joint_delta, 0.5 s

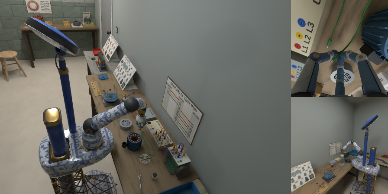R joints 27 48 53 111 -54 48 -123, 488 97 88, 3 -1 -100, -100 2 -3, 5, tips 0 -14 145, 7 6 143, -5 6 142. Torso joints 585. Base. Camera -59 -966 1302, 37 71 -59, 92 -39 11

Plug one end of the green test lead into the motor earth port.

R481369469548577475859509t500523486i478485481m521485482 B500500500
